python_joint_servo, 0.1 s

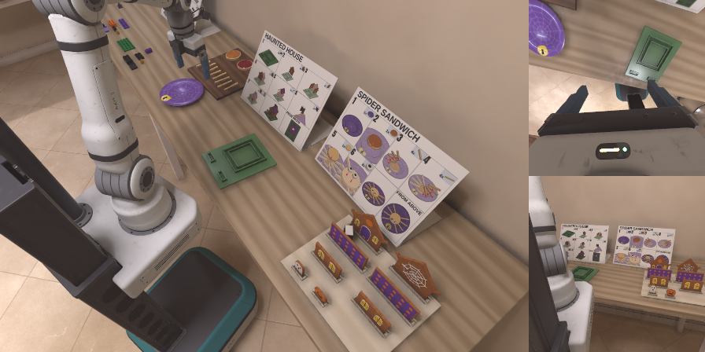R joints -22 9 111 0 60 22, 467 166 311, 0 0 -100, 0 -100 0, 110. Torso joints 537. Base. Camera -114 -605 912, 47 41 -78, 61 -79 -5
arm.servo_j([-0.388, 0.156, 1.936, 0.000, 1.049, 0.388])
arm.gripper.move(0.110)
torso.move(0.537)
base.move(0.000, 0.000, 0.000)

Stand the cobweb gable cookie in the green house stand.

pass
